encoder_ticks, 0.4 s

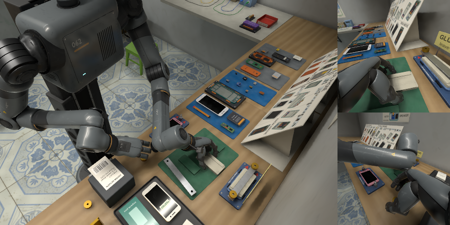R joints -32 14 -23 142 29 -69 8, 332 -80 81, -16 48 -86, 94 33 0, 43, tips 17 17 123, 26 77 124, 6 77 124, -15 77 121. L joints 28 5 -52 75 -16 -99 150, 583 52 19, 47 -9 -88, -8 -100 6, 37, tips 17 -9 124, 27 -83 125, 6 -44 75, -13 -40 67. Torso joints 750. Base. Camera 682 -429 819, -35 57 -75, 84 54 2
1679,2211,1789,3668,2372,1266,2143,43,17,17,123,26,77,124,6,77,124,-15,77,121,2365,2106,1452,2896,1866,927,3749,37,17,-9,124,27,-83,125,6,-44,75,-13,-40,67,750,0,0,2048

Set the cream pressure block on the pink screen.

1679,2211,1789,3668,2373,1266,2144,44,17,17,123,26,77,124,6,78,124,-16,77,121,2365,2105,1452,2891,1867,931,3751,37,17,-9,124,27,-83,125,6,-44,75,-13,-40,67,750,0,0,2048
